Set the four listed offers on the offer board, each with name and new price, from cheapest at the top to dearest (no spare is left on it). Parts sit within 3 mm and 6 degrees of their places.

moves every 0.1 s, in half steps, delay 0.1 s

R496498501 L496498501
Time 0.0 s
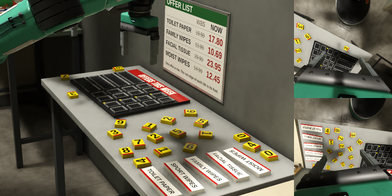C522 R493606594500600500430500571110e448552513 L426608675500600500429500571110e352566733

B504499500
B515495500
L500500502 B528491500
B538488501
B543487501
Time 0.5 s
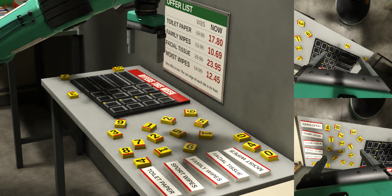C522 R500606598500600500430500571110e455551516 L433608679500600500429500571110e359566735

R498498500 B542487500
B535489500
B524493501
B510497501
hold
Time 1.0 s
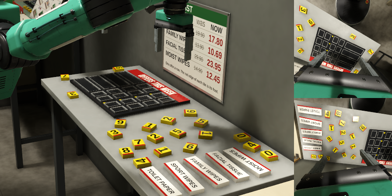C522 R519607608499600500429500571110e473552525 L451608689500600500429500570110e376566746

hold
hold
hold
hold
hold
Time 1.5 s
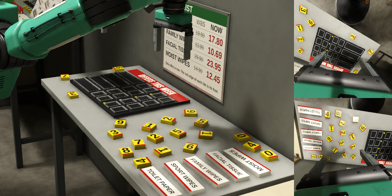C522 R518607608499600499429500571110e474552526 L451608689500600500429500570110e377566746

hold
hold
hold
hold
R498498498
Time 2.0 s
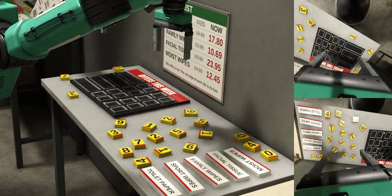C522 R518607608500600500429500571110e473552526 L450608688500600500429500570110e377566746

R499496494
R502496489500498498500e498500498
R507496482500496498500e495498495
R510496478500494498500e492498491
R511498472501494496500e492504487
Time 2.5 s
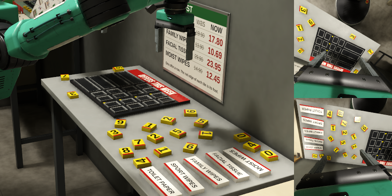C522 R520606604500600500427501569110e472552524 L450608688500600500429500570110e377566746

R514498467501492496500e489506484
R515498461499492496500e489506484
R517500456499490496500e487506482
R518502452499488496500e484508480
R519504448499488496500e484512479
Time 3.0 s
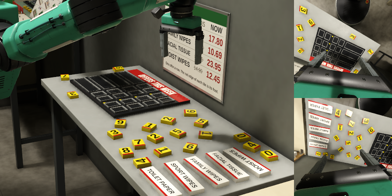C522 R525607594504600501422503563110e469554519 L450608688500600500429500570110e377566746

R519506446499486496500e486514478
R518508442497486496500e486518476
R516512440497484496500e486522476
R516518440500482498500e485526474
R514522441500482498500e488528476
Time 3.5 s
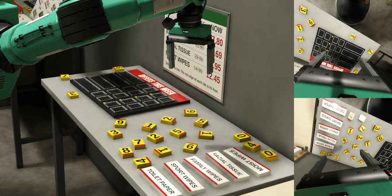C522 R530610579506600501414505551110e463559511 L450608688500600500429500570110e377566746

R514524443498480498500e490532477
R512528445498478498500e490534479
R511532447498476500500e492540479
R507534450498476500500e494544481
R508538454498476500500e495544483
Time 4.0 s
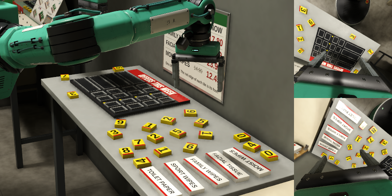C522 R534619563506600502405505531110e458568504 L450608688500600500429500570110e377566746

R507540460498474500500e498542486
R506542464498472500500e500542490
R505542469498472502500e501540492
R504542475498472502500e503542493
R504540479498472500500e503538495
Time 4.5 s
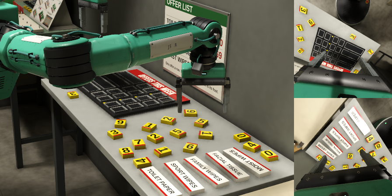C522 R537631553504600503400504505110e457579500 L450608688500600500429500570110e377567746

R503540483498472500500e506534499
R502538487498474502500e508534501
R502534489498474502500e511534502
R503534491498474500500e509530503
R503532495498476500500e511530504
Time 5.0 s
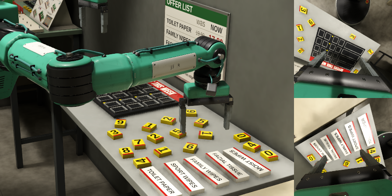C522 R538642549502600502402502478110e457588499 L450608688500600500429500570110e377566746

R502526498498478500500e511522506
R502522500498480500500e511520504
R500522498498482500500e509520504
R502516502500484500500e511514504
R500514500498486500500e509510504
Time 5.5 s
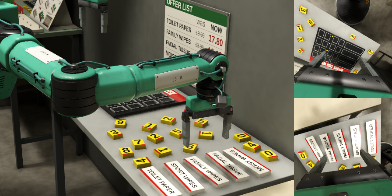C522 R540651549500600501409501458110e459596500 L450608688500600500429500570110e377566746

R500510502498488500500e509508504
R500508502500490500500e507508505 Le504504499
R498504500500492500500e507506505
R498500500e505502503
hold
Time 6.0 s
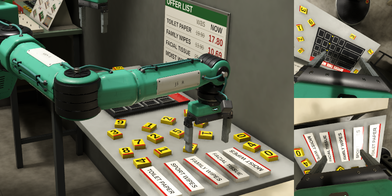C522 R540653549500600500413500450110e460597500 L450608688500600500429500570110e377567746

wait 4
R496496501
R494496499
hold
R496496501
hold
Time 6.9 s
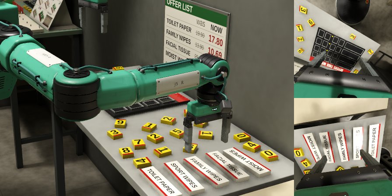C522 R540653549500600500413500450110e460597500 L450608688500600500429500570110e377567746

hold
R498504500500500500460
R498512500500500500460
R498526500500500500460
R498538500500500498473
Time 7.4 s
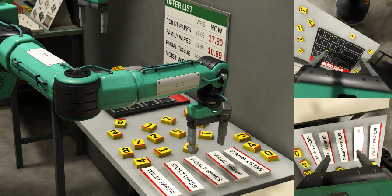C522 R540655549500600500413500450076e460597500 L450608688500600500429500570110e377567746

R498544498
R498540498
R496528501
R496516501
R498506500
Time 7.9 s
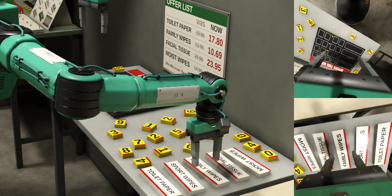C522 R540666549500600500413500450060e461597501 L450608688500600500429500570110e377567746

R498500498
hold
hold
R498512502
R498524502
R500526502
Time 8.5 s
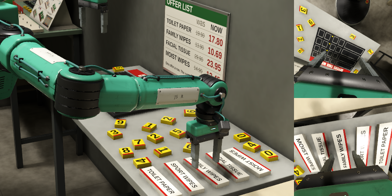C522 R540668549500600500413500450060e461596501 L450608688500600500429500570110e377567746

R498522500
R498512500
R498502500500500500474
hold
R496498503
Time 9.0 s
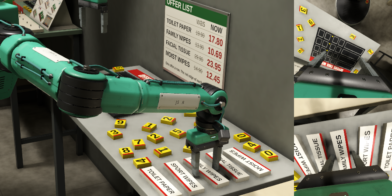C522 R541673549500600500413500450044e462596502 L450608688500600500429500570110e377567746

hold
R498496500 L496500501500500500460
R498482498 L491508508500502500460
R496466503 L483518517500506500460
R492450514e500506502 L472534536500510500480
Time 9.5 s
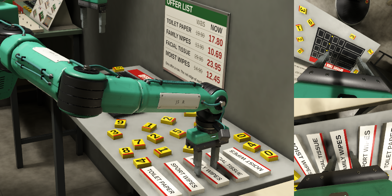C522 R541671549500600500413500450043e462596501 L449610689500600500430500571071e375569748

R487440529e505508503 L461554552500514500500e457532542
R479442555 L449572568500518498500
R472450580 L441582578500522500500
R464470606 L438590582498524500500
R459488623500498502500 L440588584500524500500
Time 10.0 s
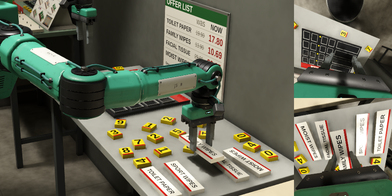C522 R536657564501600500413500450043e466597504 L437628707500600500443500582060e357582762

R457498632 L440590584500524500500
R457498632 L439588580500524500500e414546532
R455498632 L437588580500524500500
R455496632 L441584580500524500500
R455496632e568496585 L448574570500520500500
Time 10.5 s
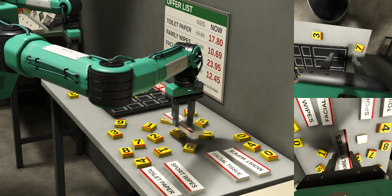C522 R526657597500600499414500450043e479596517 L422651728500600500462500592060e338593769

R457498632e566494594 L457562556500516500500
R457498632e561494603 L470542538502510500500
R454498630e557494612 L482524524502506500500e490506500
R456498630e552496619 L490508512e490504502
R457498632e543498624 Le494508501
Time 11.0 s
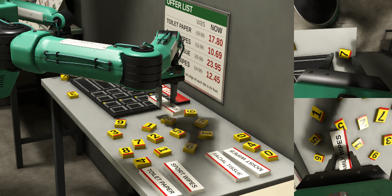C522 R513657638500600499414500450043e499595550 L412667742500600500475500597060e324600772

R455498632e534496630
R455496632
R456496630
R456498630502500502500
R456498630e494500637
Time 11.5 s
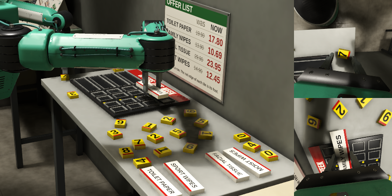C522 R502657675500600499414500450043e504595586 L412667743500600500475500597060e324600772

R457498632
R457500632
R457506632
R458510629e453508634
R460516625
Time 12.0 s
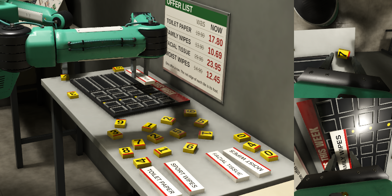C522 R490658713499600499414499450043e496596623 L412667743500600500475500597060e324600772

R465518610
R472520590
R482514560
R492508532
R500502512
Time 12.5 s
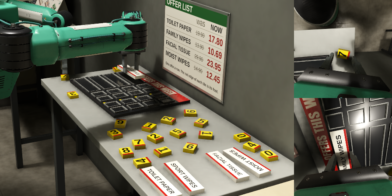C522 R482663737500600499414500450043e484600643 L412667743500600500475500597060e323600772

R502498502500500500500
hold
R499498496
R499498496
hold
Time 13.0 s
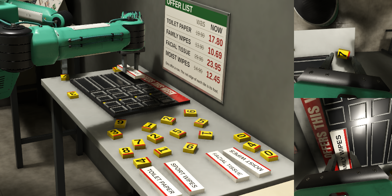C522 R482663739500600500414500450043e483600645 L412667743500600500475500597060e323600772

R503498495 L499498496
R503498493
L499496496
hold
hold
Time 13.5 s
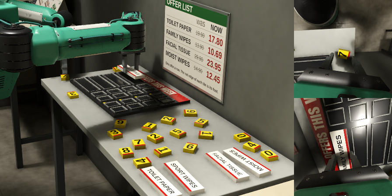C522 R482664739500600500414500450043e483600645 L412667742500600500475500597060e323600772

hold
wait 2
R498510498
R496520501500500498500
R496522501e490508512
R496518501
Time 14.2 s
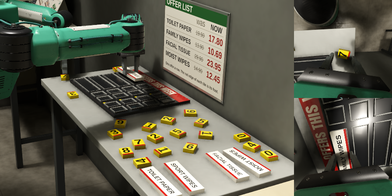C522 R482667739501600499414500450043e483602646 L412666742500600500475500597060e323600772

R498512498
R499506496
R499502496
R500502498500500500510
R500502498500500500509
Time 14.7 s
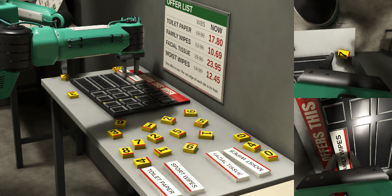C522 R482669739501600500414501450047e482602646 L412666742500600500475500597060e323600772

hold
hold
R499494496
R499482496
R499468496500502500500
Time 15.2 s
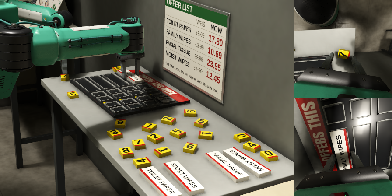C522 R482668739501600499414501450052e482602646 L412666742500600500475500597060e323600772

R503458485500506500500
R513454471500512500497
R527460446500526500500
R537472422500538500500e546480431
R549484400500548502500e555486409 L501498496
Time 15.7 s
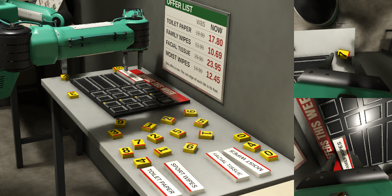C522 R487658728501600500405501467049e490596635 L412666742500600500475500597060e323600772

R558494384500554502500e554496395
R561500377500558502500e547500390
R561498375498560502500e539498387
R561498375498562502500e530502387
R561498375500562500500e522500386
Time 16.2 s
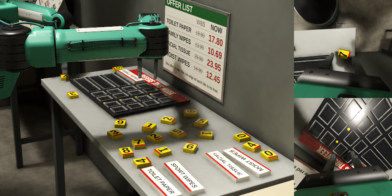C522 R503658696500600500403500522049e503595602 L412666742500600500475500597060e324600772

R561498375500560500500e514500386
R561498377498560500500e506504387
R561500377498560502500e497500395
R560500380500560502500
R560498380500560500500
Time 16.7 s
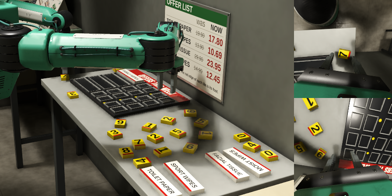C522 R520658661500600500431500573049e503595569 L412667742500600500475500597060e324601772

R559496378498558500500
R559502378498558500500e478502414
R560508380500560500500e473500419
R558516380500560500500e472502426
R556522382498558500500
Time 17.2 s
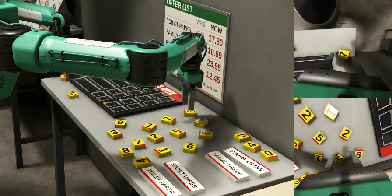C522 R536660631500600501477499597049e498595548 L412666742500600500475500597060e324600772

R549524398498550500500
R540524418500540500500
R527518444500528498500
R514510467500518498500
R505502485
